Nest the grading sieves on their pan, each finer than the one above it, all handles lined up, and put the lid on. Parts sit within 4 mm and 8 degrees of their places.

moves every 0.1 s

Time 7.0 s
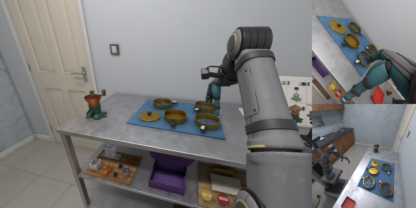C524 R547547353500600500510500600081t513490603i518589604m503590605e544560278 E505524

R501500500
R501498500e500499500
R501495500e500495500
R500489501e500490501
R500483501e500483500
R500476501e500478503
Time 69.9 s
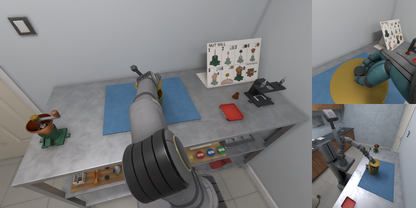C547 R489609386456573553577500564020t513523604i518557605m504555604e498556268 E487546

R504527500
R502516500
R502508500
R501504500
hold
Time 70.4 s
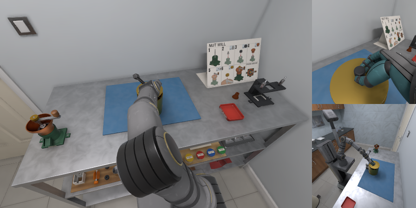C547 R489617386456573553577500564020t513523604i518557605m504555604e496558270 E487546

hold
hold
R502500500
R502502499
R502504498
R502505498
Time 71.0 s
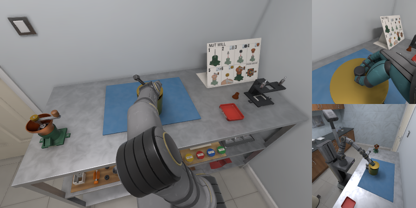C547 R490618386456573553577500564020t513523604i518557605m504555604e495558270 E487546

R501504499
R501503500
R501502500
hold
hold
hold
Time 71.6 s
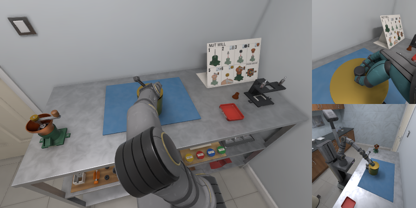C547 R490619386456573553577500564020t513523604i518557605m504555604e495558270 E487546

R501500500
R501501500
R501503500
R501505500
R501506500
R501506501
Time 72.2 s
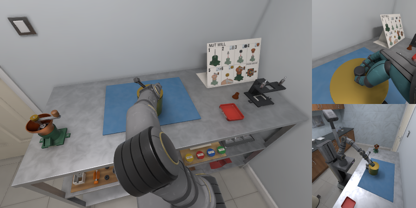C547 R490621386456573553577500564020t513523604i518557605m504555604e494559270 E487546

R501505501
R501504500
R501503500
R501501500
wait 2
Rt501507499i500494499m500499500
Rt499500500i500499500m499500500
Rt500499500i500501500m500501500
Rt500499500i500502500m500502500
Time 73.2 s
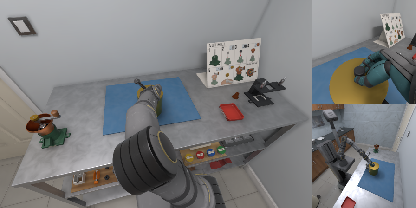C547 R490622386456573553577500564023t513521604i518559606m504555604e494559271 E487546

Rt500498500i500502500m500503500
Rt500497500i500503500m500504501
hold
R501501501i500501500m500504501
Ri500499500
Rm500504501
R501497501t500495500i500504500m500510501
R501491501t500489500i500510500m500518501
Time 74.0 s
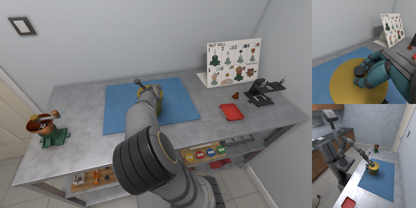C547 R490622386456573553577500564033t513517604i518563606m504562605e494559271 E487546

R506479500t500484500i500515500m499525500
R514465497t500482500i500517500m499519499
R525457493t500481499i500515500m499515500
R533458491t500485498i500511499m500509500
R534466491i500509498
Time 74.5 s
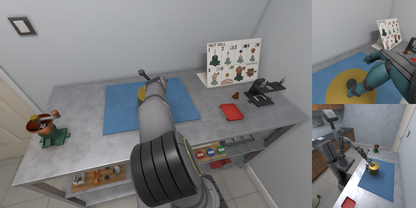C547 R496610384456573553577500564080t513494604i518584606m503587605e501555266 E487546

R528477493t500496499
R519486496
hold
hold
hold
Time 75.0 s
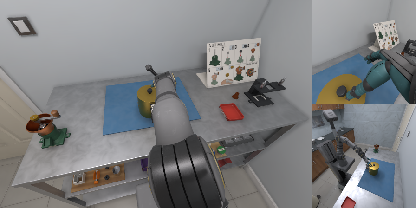C547 R503604382456573553577500564081t513489603i518589604m504589605e507552263 E487546

hold
hold
hold
hold
hold
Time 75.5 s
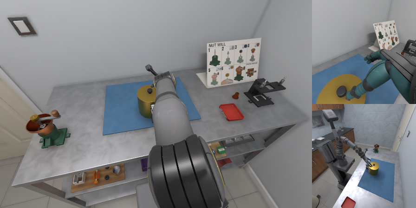C547 R503604382456573553577500564081t513490603i518589604m504589605e507552263 E487546

hold
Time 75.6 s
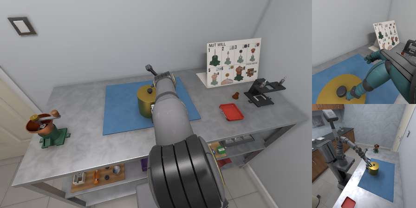C547 R503604382456573553577500564081t513490603i518589604m504589605e507552263 E487546

hold
hold
hold
hold
hold
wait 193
done
